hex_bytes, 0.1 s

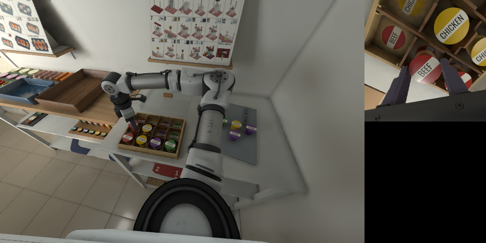R -247 466 392, 0 100 0, 56 0 -83, 48. Base. Camera 534, 0 76 65, 100 0 0

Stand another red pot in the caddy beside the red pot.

8017FF83A800800800785800800800
